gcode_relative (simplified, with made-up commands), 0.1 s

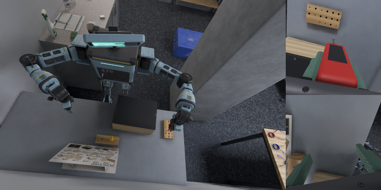R 413 -262 1058, -1 0 -100, -90 -43 1, 90. L 478 509 1097, 0 1 -100, 100 0 0, 42. Base. Camera 794 161 2058, -49 9 -87, -8 98 15

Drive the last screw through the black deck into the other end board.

T1 G91 G1 X0.0 Y0.0 Z0.0 A0.0 B0.0 C0.0 S89.9
T2 G91 G1 X-3.6 Y-11.5 Z19.2 A0.0 B0.0 C0.0 S32.0
